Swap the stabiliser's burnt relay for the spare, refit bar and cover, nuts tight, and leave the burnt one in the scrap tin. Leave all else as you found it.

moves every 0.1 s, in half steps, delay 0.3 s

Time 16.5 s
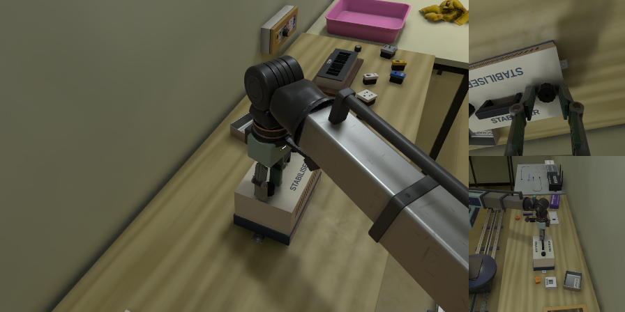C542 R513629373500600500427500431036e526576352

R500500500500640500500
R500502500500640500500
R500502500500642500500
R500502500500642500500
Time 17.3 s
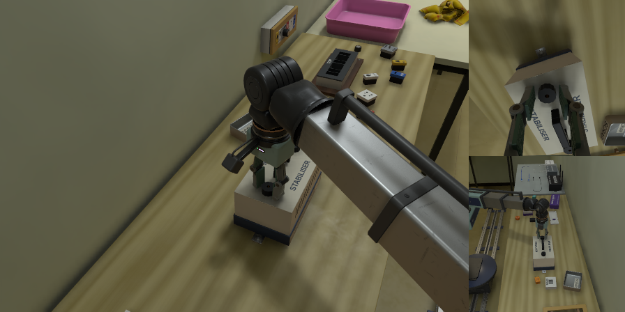C542 R513629373500600500436500577036e526576352

R500500500500640500500
R500500500500634500500
R500500500502596499500
R500500500502552499500
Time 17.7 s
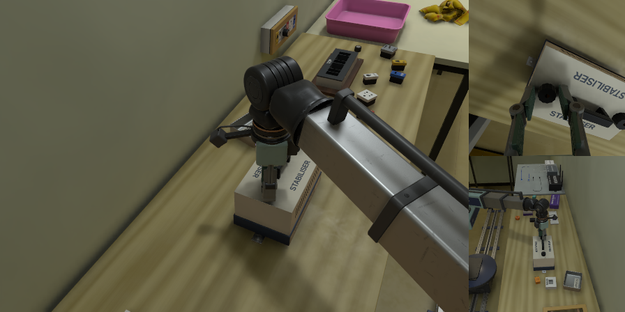C542 R513629373500600500513500599036e526576352

hold
R500500500500504500464
hold
hold
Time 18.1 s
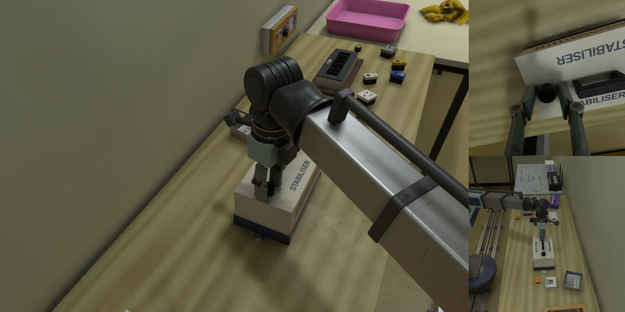C542 R513629373500600500567500574036e526576352

hold
R500500500500492500500
R500500500500454500500
R500500500500410500500
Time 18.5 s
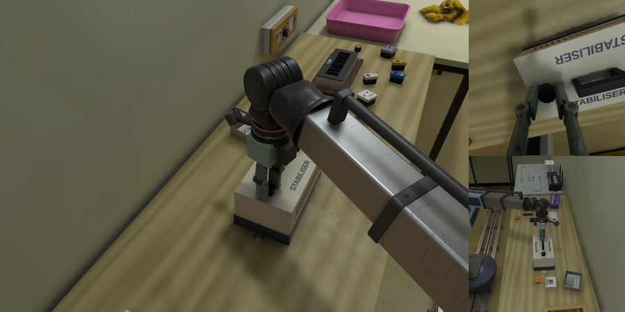C542 R513629373500600500569500573026e526576352

R500500500500376500500
R500500500500364500500
R500500500500360500500
R500498500500358500500
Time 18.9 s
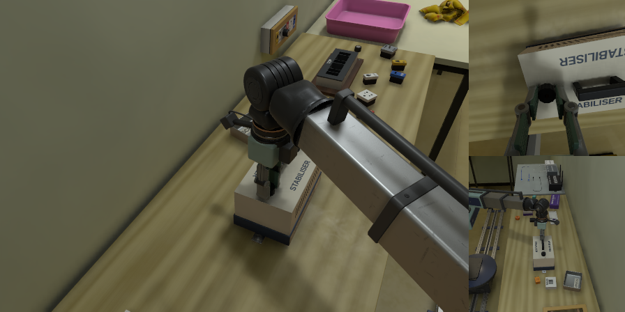C542 R513629373500600500552500586026e526576352

R500498500500358500500
R500498500500358500500
R500498500500358500500
R500498500500358500500
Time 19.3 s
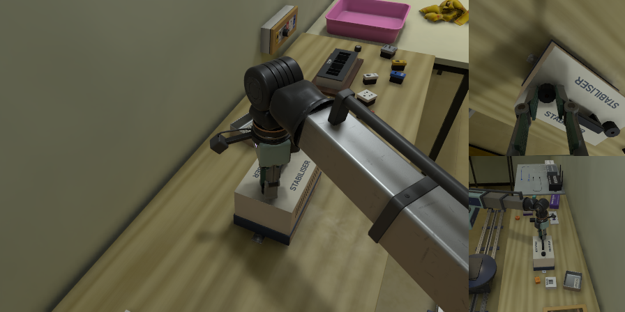C542 R513629373500600500474500597026e526576352

R500498500499360498500
R500498500499360498500
R500498500499360498500
R500498500499358498500
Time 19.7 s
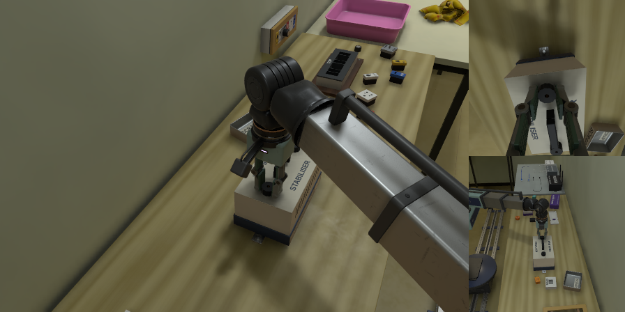C542 R513629373500600500411500546026e526576352

R500498500499358498500
R500498500500358500500
R500496500500358500500
R502496499500358500500
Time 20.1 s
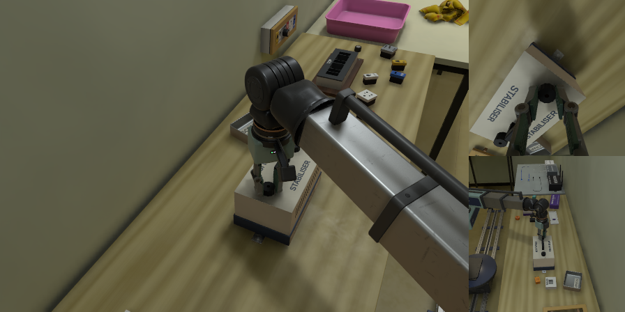C542 R513629373500600500406500467026e526576352

R502496499500358500500
R502496499500358500500
R500496500500360500500
R500496500500360500500
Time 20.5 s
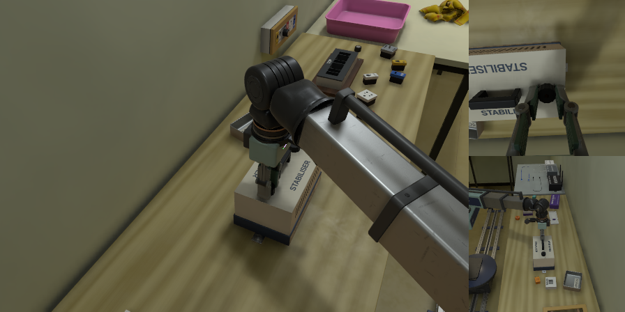C542 R513629373500600500460500408025e526576352

R500496500500360500500
R500496500500358500500
R500496500500358500500
R500496500500358500500
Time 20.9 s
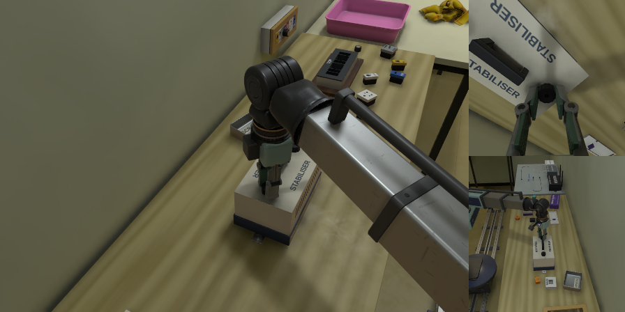C542 R513629373500600500540500408025e526576352

R500496500500358500500
R500494500500366500500
R500496500500404500500
R500496500500448500500
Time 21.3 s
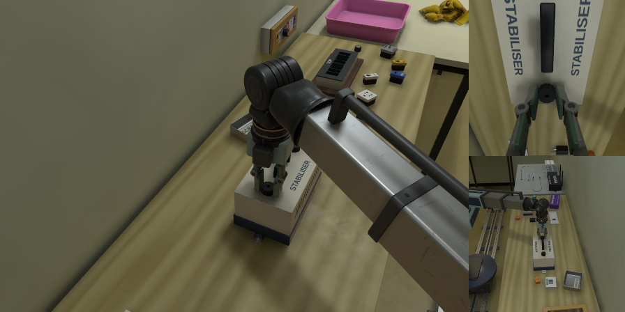C542 R513629373500600500594500467025e526576352

hold
hold
hold
hold
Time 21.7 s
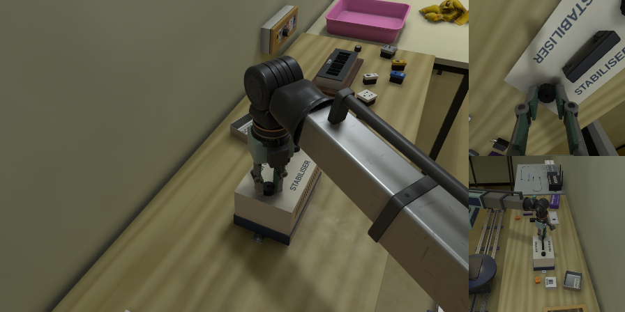C542 R513629373500600500596500527025e526576352

R500496500500504500511
R500496500500514500500
R500496500500552500500
R500500500500592500500
R500500500500624500500
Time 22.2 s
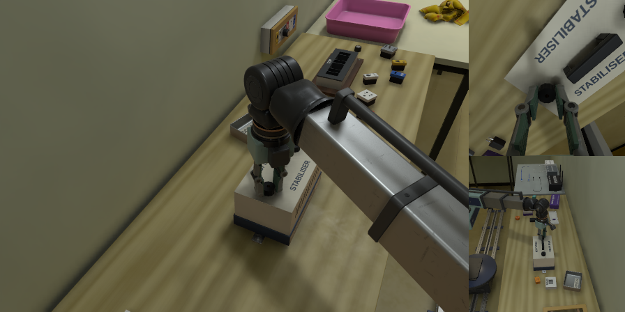C542 R513629373500600500596500529026e526576352

R502500499500636500500
R502500499500640500500
R500502500500640500500
R500502500500640500500
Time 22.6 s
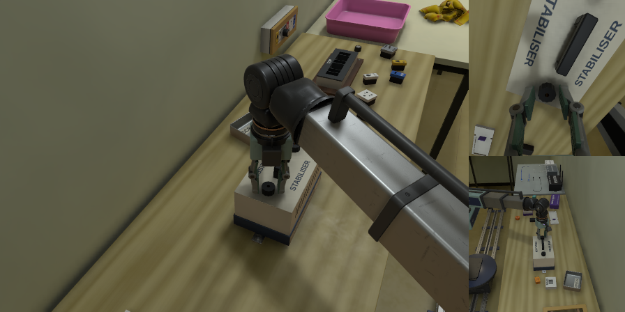C542 R513628373500600500599500487037e526575352

R500502500500640500500
R500500500500640500500
R500500500500642500500
R500500500500642500500
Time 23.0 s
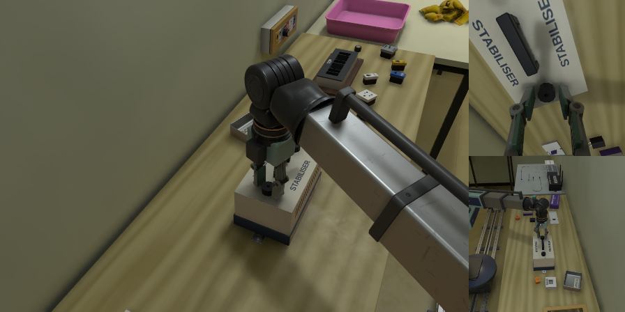C542 R513628373500600500558500419037e526575352

R500500500500640500500
R500500500500640500500
R500500500500640500500
R500500500500640500500
